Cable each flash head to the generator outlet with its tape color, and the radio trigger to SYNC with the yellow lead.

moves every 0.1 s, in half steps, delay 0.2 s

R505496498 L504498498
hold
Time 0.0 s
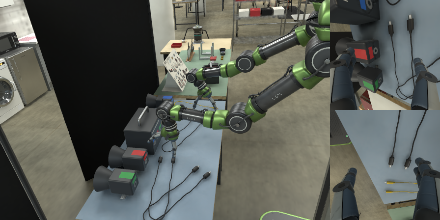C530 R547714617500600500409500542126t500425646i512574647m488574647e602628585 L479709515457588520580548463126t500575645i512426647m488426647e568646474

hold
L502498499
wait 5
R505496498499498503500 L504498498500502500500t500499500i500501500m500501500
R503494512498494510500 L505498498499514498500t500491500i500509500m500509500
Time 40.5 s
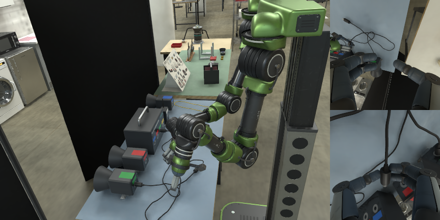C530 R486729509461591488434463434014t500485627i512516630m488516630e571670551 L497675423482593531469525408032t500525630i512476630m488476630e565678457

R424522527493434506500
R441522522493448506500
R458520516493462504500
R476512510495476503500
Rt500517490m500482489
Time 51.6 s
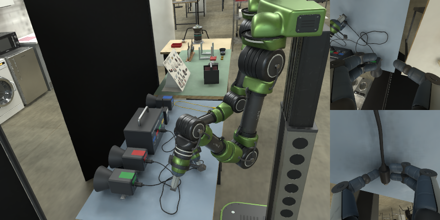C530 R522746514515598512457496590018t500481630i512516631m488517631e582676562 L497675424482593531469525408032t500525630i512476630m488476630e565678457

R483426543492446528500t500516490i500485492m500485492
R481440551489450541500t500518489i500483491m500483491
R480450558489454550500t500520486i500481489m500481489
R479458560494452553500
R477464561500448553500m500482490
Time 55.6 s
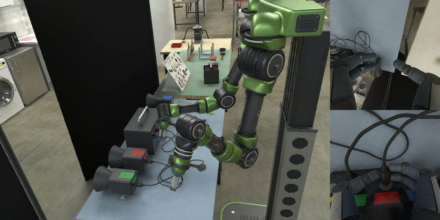C530 R476735571481598498481495402015t500483628i512516630m488515630e569672568 L497675423482593531469525408032t500525630i512476630m488476630e565678457

Rt500519487i500482489m500483490
Rt500520487m500482490
Ri500481489
hold
R489498505
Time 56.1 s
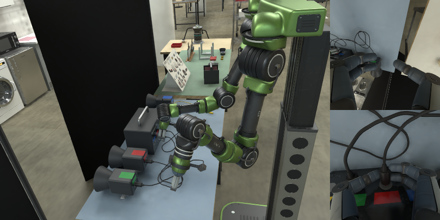C530 R475735571481598498481495402015t500484627i512516629m488515629e568671568 L497675423482593531469525408032t500525630i512476630m488476630e565678457

R483498506
R479498507
R479498507
R477498507
R475498508t500521485i500482490m500483491
hold
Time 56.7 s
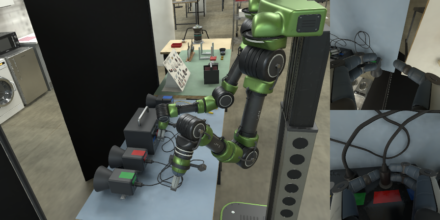C530 R474735572481598498481495402015t500484627i512516630m488515629e566670568 L498675423482593531469525408032t500525630i512476630m488476630e565678457

hold
R491498504
R497498503
R502498502
R506498501
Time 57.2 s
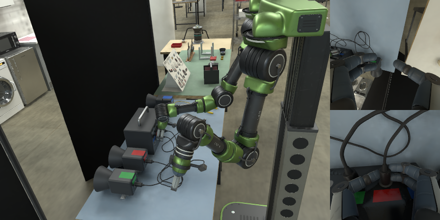C530 R473735572481598498481495402014t500484627i512516630m488516629e565670568 L498675423482593531469525408032t500525630i512476630m488476630e565678457

R506498501
hold
hold
Rt500518488i500485492m500485492
Rt500514492i500487494m500488494
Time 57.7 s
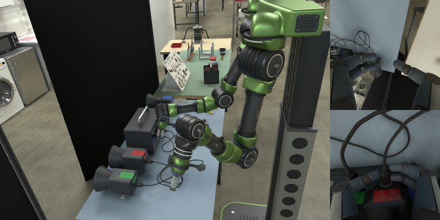C530 R473735572480598498481494402014t500484627i512516630m488516629e566671568 L497675424482593531469525408032t500525630i512476630m488476630e565678457

Rt500516490i500485493m500486493
Rt500509495i500492497m500492497 L504500509498508500500
R504500501t500500499i500499500m500499500 L507506521496522499500
Rt500499500i500501500m500501500 L513516546494538499500
R502500502t500498500i500502500m500502500 L517528576494550499500
R510488500t500497499i500503499m500503499 L522538606492556502500
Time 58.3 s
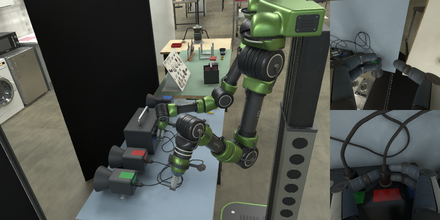C530 R473735572481598498481494402016t500483627i512516630m488516630e566670568 L497676425483593531465524409032t500525630i512476630m488476630e566678457

R526466496t500495500i500506499m500506499 L527544627492558502500
R546440504498500502500t500493501i500506500m500506500 L531548637493558504500
R568422521497500503500t500496502 L532550640495556503500
R586412546495500503500t500498502m500502501 L534552640495554505500
R597410568493498504500 L532552642495552505500
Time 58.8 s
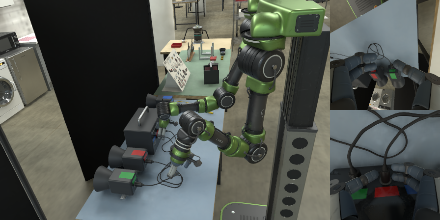C530 R476730571481598498481494402027t500477627i512522630m488522629e570672568 L501684445495595530434519428032t500525630i512476630m488476630e580680466

R604412587493498504500 L532554642497552505500
R607416599493498504500 L530554643497550505500
R606422605495500503500 L530554643497550505500
R605426610495500503500 L530554643497550507500
R605428611495500503500 L530554643497552507500
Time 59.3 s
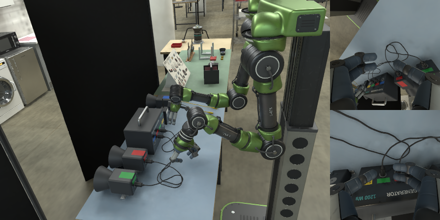C530 R495713585478597493482489402032t500475629i512524630m488524630e588678574 L508695474503596526411515457032t500525630i512476630m488476630e598678467

R606430613 L530554641499552506500
R604432614497498503500 L532554640499554506500
R602434614497498503500 L532554642499556506500
R602436616495498503500 L529552637500558508500
R603438618495500503500 L527546627500558508500
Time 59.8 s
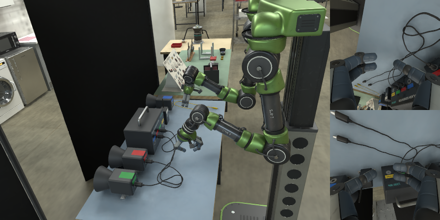C530 R516698608475596489483484403032t500475629i512524630m488524630e602680576 L514706503508597521401510492032t500525630i512476630m488476630e601677457

R603440618495500503500 L521538602502554508500
R601440621495500503500 L517526574501548506500
R598442615497500503500 L510516545503534503500
R590446607497498503500 L505506521503520503500
R576454589497498503500
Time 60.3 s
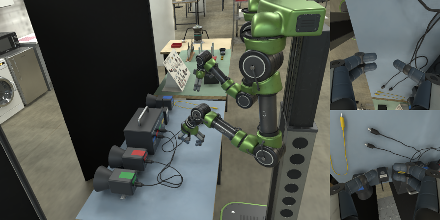C530 R537685632472595484484479403032t500475629i512524630m488524630e602680578 L519715527510598516405505531032t500525630i512476630m488476630e593678456

R561464572495498503500
R544476549
R525486527
hold
hold
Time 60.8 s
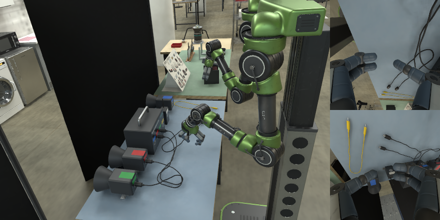C530 R552677650470593480486475404032t500475629i512524630m488524630e598678589 L520716530510598516408503539032t500525630i512476630m488476630e592679457

hold
hold
hold
R501498496 L503500495
R501498494
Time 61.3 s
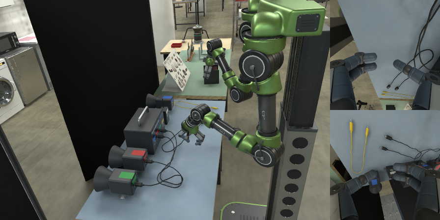C530 R553676652470593480486475404032t500475629i512524630m488524630e598678591 L519716529510598516408503539032t500525630i512476630m488476630e592679457

hold
L501500496
hold
hold
hold
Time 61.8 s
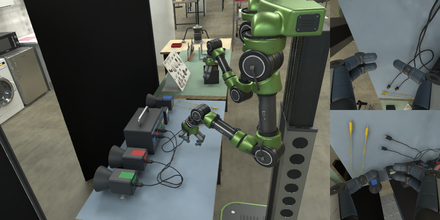C530 R553676651470593480486475404032t500475629i512524630m488524630e598678590 L520716529510598516408503539032t500525630i512476630m488476630e592678456

hold
B501495497
B502485492
B503474487
B504464483
B505455478
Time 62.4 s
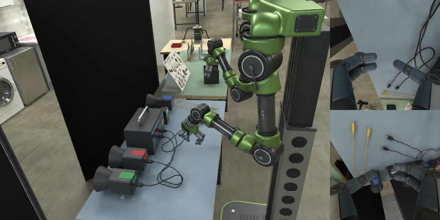C530 R555675654470594481484476404032t500475629i512524630m488524630e599678593 L520716533511598516409503540032t500525630i512476630m488476630e592678459

B506448474
B506443471
B506440470
B506438469
B506439469
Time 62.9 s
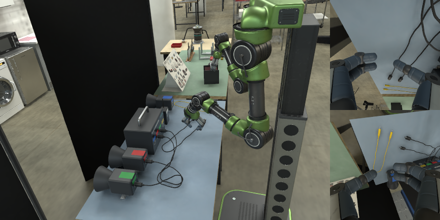C530 R572676687468593483476475406032t500475629i512524630m488524630e609678619 L526716569512598515413504549032t500525630i512476630m488476630e591678486

B506441470
B506445472
B505451475
B504459479
B504468484
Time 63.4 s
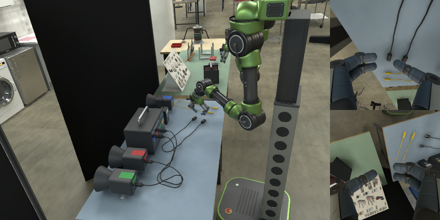C530 R599676725467593487465475410032t500475629i512524630m488524630e629678655 L539716613514598513419504559032t500525630i512476630m488476630e594678525

B503478489
B501489494
hold
hold
hold
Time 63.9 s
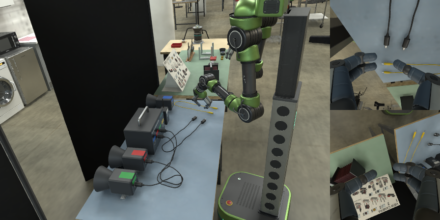C530 R608676736466593488462475411032t500475629i512524630m488524630e635678664 L544716626514598512421504562032t500525630i512476630m488476630e596678536

R503500501
hold
hold
hold
hold
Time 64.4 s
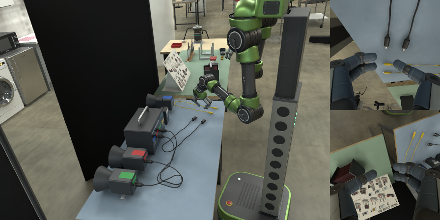C530 R608676735466593488462475411032t500475629i512524630m488524630e635678664 L544716625514598513421504561032t500525630i512476630m488476630e595678536

hold
hold
hold
hold
L502524499
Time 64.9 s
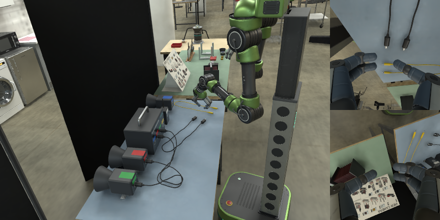C530 R608676735466593489462475411032t500475629i512524630m488524630e635678664 L544716625514598513421503561032t500525630i512476630m488476630e596678536

L501552497
L500582496500502500500
L500598496
L500596496
L501584497
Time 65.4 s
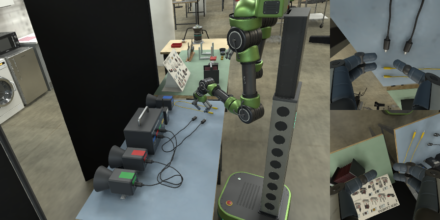C530 R608676735466593488462475411032t500475629i512524630m488524630e635678664 L544725625514598512422504562032t500525630i512476630m488476630e596678535

L501554497
hold
hold
hold
hold
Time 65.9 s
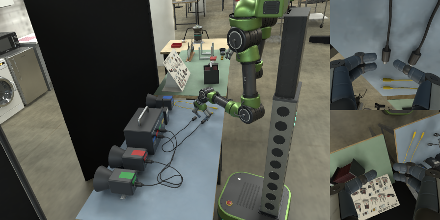C530 R608676735466593488462475411032t500475629i512524630m488524630e635678664 L544738625515598512422504562032t500525630i512476630m488476630e596678535

L503514501
L504530503502502499500
L505542504
L504542503
L503536501
L502528499
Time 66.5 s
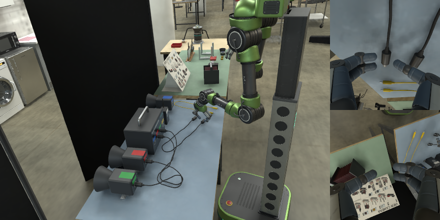C530 R608676735466593488462475411032t500475629i512524630m488524630e635678664 L544742626515598513422504563032t500525630i512476630m488476630e596678535

L501516497
L501508497
hold
hold
Lt500496500i500504500m500504500
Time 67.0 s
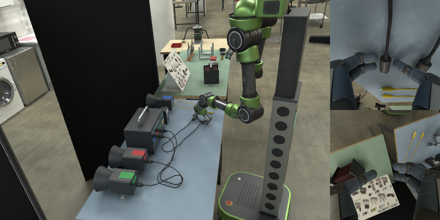C530 R608676735466593488462475411032t500475629i512524630m488524630e635678664 L544747626515598513422503563032t500525629i512476630m488476630e596678536

L501504497t500495500i500505500m500505500
Lm500505500
Lt500495500i500505500m500505500
Lt500496500i500505500m500505500
L503500496500498500500t500496500i500505500m500505500
L502482495500494500500t500497499i500502499m500503499
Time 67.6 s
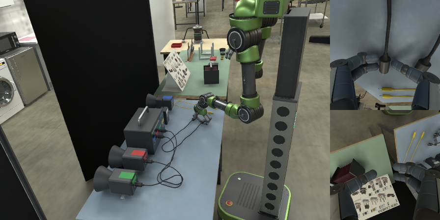C530 R608676735466593488462475411032t500475629i512524630m488524630e635678664 L544748626515598513422503563022t500520629i512481630m488481631e596678536

L500460491500488500500t500487492i500509495m500509495
L489432479500470500500t500479484i500515490m500515490
L476412458500452500500t500482487i500514492m500514491
L455406427500432500500t500485491i500513494m500513493
L437410402500418500500t500484490i500515492m500515492
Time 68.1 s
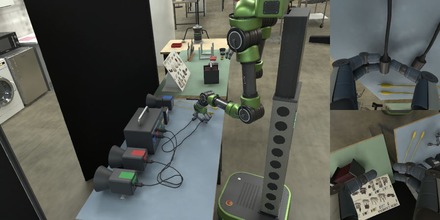C530 R608676735466593488462475411032t500475629i512524630m488524630e635678664 L543741624513598515416503555015t500516627i512483630m488484630e597678534

L421426381499412498500t500482489i500517492m500517491
L411440370500412500500t500480487i500519490m500519490
L405456367500412500500
L401468364500414500500
L399480364499414498500
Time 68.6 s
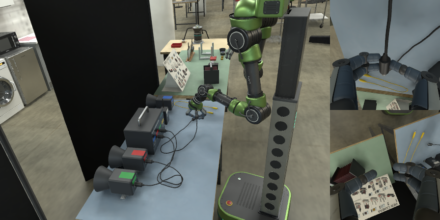C530 R608676735466593488462475411032t500475629i512524630m488524630e635678664 L528725604504598520400504501015t500516627i512484630m488484630e606676532

L397490364497416499500
L393500366498416501500
L391508370498414501500
L386520375498412501500
L386530382498412501500
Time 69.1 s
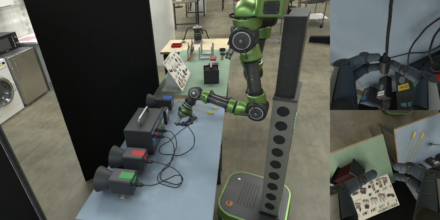C530 R608676735466593488462475411032t500475629i512524630m488524630e635678664 L509722579494598520414505449015t500516627i512484630m488484630e605678541

L391542401498418501500
L404550424498428501500
L425550452498442501500
L445544473498456501500
L468530490500474500500
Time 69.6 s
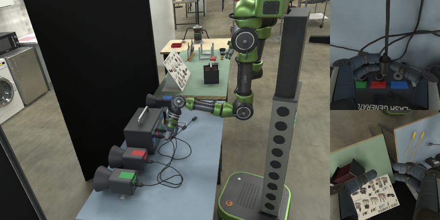C530 R608676735466593489462475411032t500475629i512524630m488524630e635678664 L487728558483598514457505410015t500516627i512484630m488484630e588680549

hold
L496504497500496500500t500483491i500516491m500516491
Lt500487494i500514493m500514493
hold
hold
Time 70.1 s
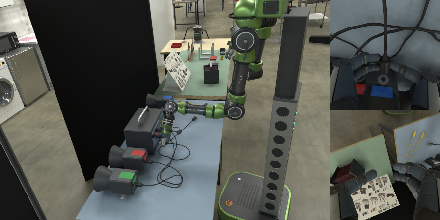C530 R608676735466593489462475411032t500475629i512524630m488524630e635678664 L479734554481598510476505403015t500516627i512484630m488484630e579679551

L489500501499504498500
L478500505499506498500
L472500506499506498500
L476500506
L480498504
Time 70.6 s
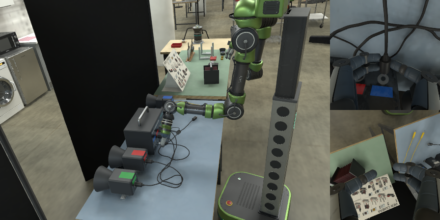C530 R608676735466593489462475411032t500475629i512524630m488524630e635678664 L478734555482598510474505403015t500517628i512484630m488484630e577679551

L486498503
L488498502
L488498502
L485498501
L486500503
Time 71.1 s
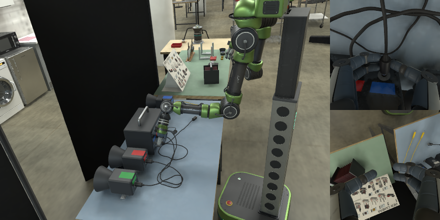C530 R608676735466593489462475411032t500475629i512524630m488524630e635678664 L473734556483598510473505404015t500517628i512484630m488484630e572679552

L489500501
Lt500483490i500515491m500515491
Lt500481488i500517490m500517490
Lt500479486i500518489m500518489
L494498501
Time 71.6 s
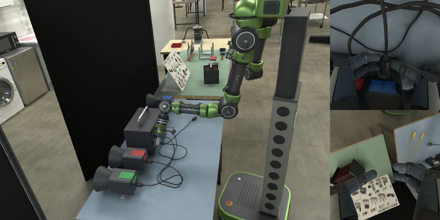C530 R608676735466593489462475411032t500475629i512524630m488524630e635678664 L472734556483598510473505404015t500517628i512484630m488484630e571678552

hold
L491498500
L488500502
L483498502
L478498505
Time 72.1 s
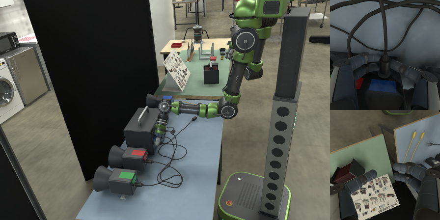C530 R608676735466593489462475411032t500475629i512524630m488524630e635678664 L471735556483598510473505404015t500516628i512484630m488484630e570678553

L475498504
L473498505
L473498505t500479484i500518490m500518490
hold
L486498503
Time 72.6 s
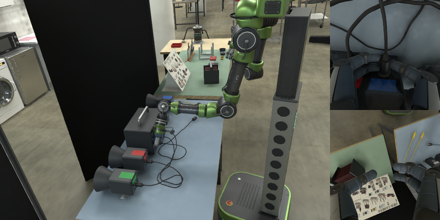C530 R608676735466593489462475411032t500475629i512524630m488524630e635678664 L469734557482598510473505404015t500516627i512484630m488484630e568678553

L492498502
L497498499
L504498498
L505498497
hold
